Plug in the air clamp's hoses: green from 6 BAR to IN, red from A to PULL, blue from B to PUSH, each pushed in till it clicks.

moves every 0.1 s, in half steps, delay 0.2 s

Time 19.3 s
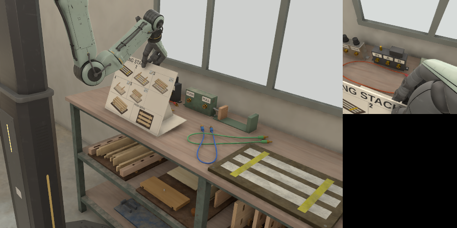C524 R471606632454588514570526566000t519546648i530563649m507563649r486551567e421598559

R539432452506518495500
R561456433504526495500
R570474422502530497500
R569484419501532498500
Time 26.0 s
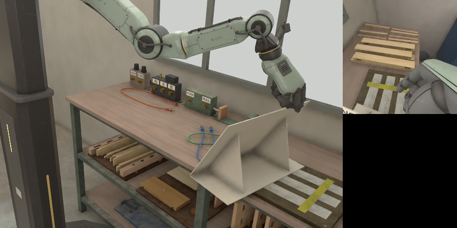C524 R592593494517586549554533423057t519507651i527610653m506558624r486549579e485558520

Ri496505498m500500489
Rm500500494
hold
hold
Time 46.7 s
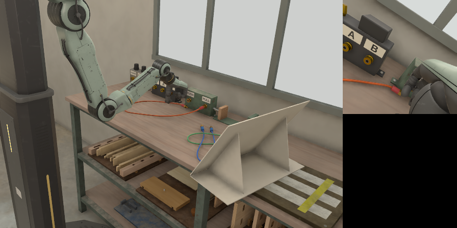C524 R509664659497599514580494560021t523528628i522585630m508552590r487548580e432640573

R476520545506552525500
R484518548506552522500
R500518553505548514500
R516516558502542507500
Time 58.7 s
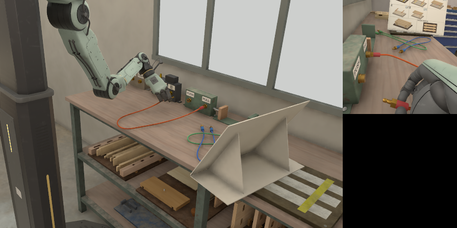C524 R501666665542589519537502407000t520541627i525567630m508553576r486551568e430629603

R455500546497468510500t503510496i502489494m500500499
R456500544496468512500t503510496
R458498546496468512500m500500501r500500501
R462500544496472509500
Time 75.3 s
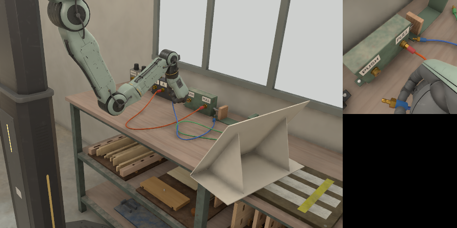C524 R505658656472579554573554458001t521541628i525568631m508554576r486552567e441635582

R425490559498530499500t503520490i504481488
R429494554501528496500t503517492i503483490m500500499
R460516545497520500500t502513495i502487493m500501498r500500499
R501546538487512510500t502510496i502489494
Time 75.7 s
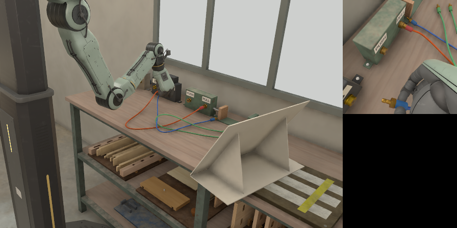C524 R490656669484581556561553441001t521541628i525568631m508554576r486552567e434634590

R524552531485506513500t502512495i502488493m500500499
R524542521487502510500t503515494i503485492m500499501
R513524510492500507500t503517492i504483490r500500501
R503508502t503519491i504481489
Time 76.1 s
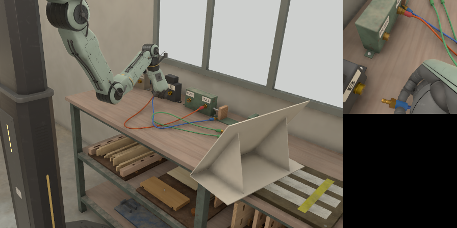C524 R489665677483585550552551431001t521541628i524568631m508555574r486552566e438629598

R500500500t503520490i504480488
Rt503516493i503484491r500500499
Rt502512495i502488493m500501499
Rt503511496i502489494
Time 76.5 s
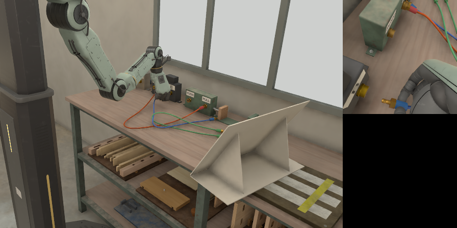C524 R490667677482586548551550430001t521541628i524568631m508554575r486552567e439628599

Rm500501500
R500498500498502499500t502511495m500499501r500500501
R506500505498506499500
R511500511497508500500
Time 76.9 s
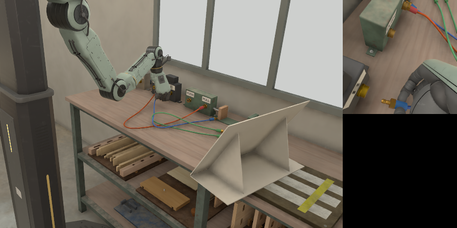C524 R490667678482586548551550430002t521540629i525568631m508555574r486552566e439628599

R515500514496510502500
R515500514496510502500
R511500511497510500500
R508500509497508500500
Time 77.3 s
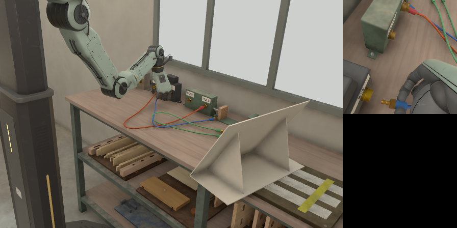C524 R493667680484587547546549426001t521540628i526568631m508554575r486552567e441625603

hold
hold
R500500500
hold
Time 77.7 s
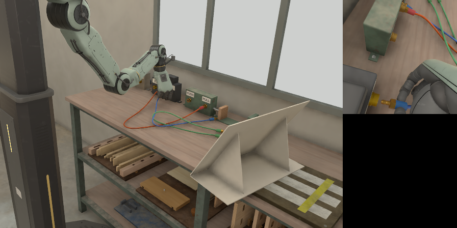C524 R494667682486587547543548423001t521540628i526568631m508554575r486552567e442623605

hold
R502500501
R503502502
R503500502499502502500
R503500502
R506498505500502503500
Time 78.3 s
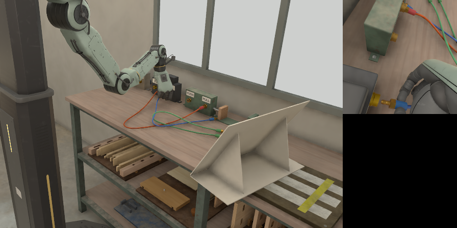C524 R495667682486587547543548423001t521540628i526568631m508554575r486552567e442623605

R505498506500502503500
R507498508499502502500
R507500508
R507498508
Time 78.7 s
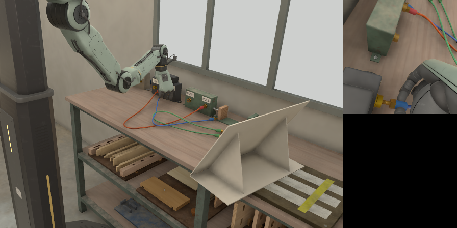C524 R496667683485587546541548422001t521540628i526568631m508554575r486552567e444621607

R507498508t503512495i501487493
Rt503515493i501485491
R503500502499500502500t504517492i503483490
Rt504519491i502481488
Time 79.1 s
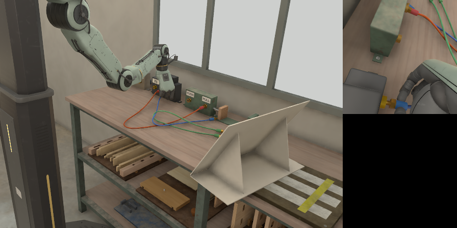C524 R497667684485587546540548422001t521541628i525568631m508554575r486552567e445620608

Rt504520490i497481488
Rt505519490i503480487
Rt506520490
R498500499501496498500t506522488i504478485
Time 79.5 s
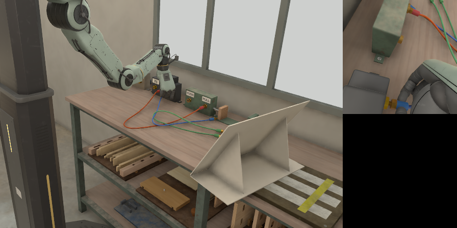C524 R498667685485588546540548422000t519542628i525568632m508554575r486552567e446619609

R500500500504490495500
R499500502506486495500
R499500502508484493500
R502498504
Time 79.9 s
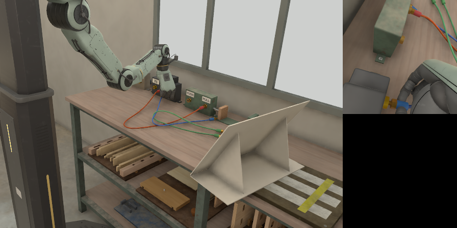C524 R498667685484587547545548425000t519542628i525568631m508554575r486552567e445621607

R504498508501498498500
R506498512500502500500
R507498513
R509498514
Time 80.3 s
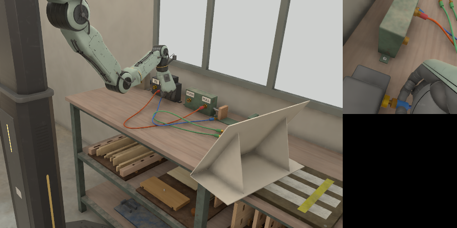C524 R498667685484586548549549428000t520542627i525568631m508554575r486552567e444621607

R511496516
R512496517
R512498517
R511498516
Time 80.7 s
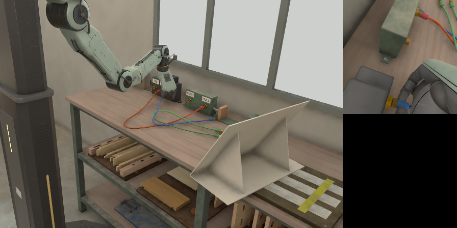C524 R499667686484586548549549428000t519542627i525568631m508554575r486552567e445620608

hold
hold
R506498509
R500498503
